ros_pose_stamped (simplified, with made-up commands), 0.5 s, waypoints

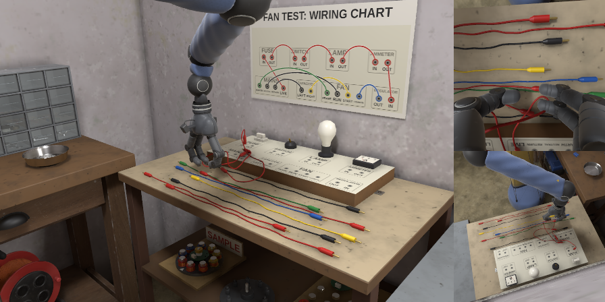R 816 -113 42, 0 -3 -100, 23 97 -3, 30, tips 0 -27 159, 15 26 160, -15 26 160. Base. Camera -93 -909 496, 75 58 -32, 60 -80 -4
pose: {position: {x: 0.8160, y: -0.1132, z: 0.0419}, orientation: {x: 0.113, y: 0.993, z: -0.015, w: 0.001}}
gripper: {position: 0.0301}
thumb: {thumb_x: 0.0000, thumb_y: -0.0271, thumb_z: 0.1586}
index: {index_x: 0.0152, index_y: 0.0256, index_z: 0.1602}
middle: {middle_x: -0.0152, middle_y: 0.0255, middle_z: 0.1599}
base: {forward: 0.0000, left: 0.0000, turn_left: 0.000}

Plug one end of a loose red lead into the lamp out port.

pose: {position: {x: 0.8072, y: -0.1119, z: 0.0082}, orientation: {x: 0.114, y: 0.993, z: -0.015, w: 0.001}}
gripper: {position: 0.0299}
index: {index_x: 0.0152, index_y: 0.0256, index_z: 0.1601}
middle: {middle_x: -0.0152, middle_y: 0.0251, middle_z: 0.1598}
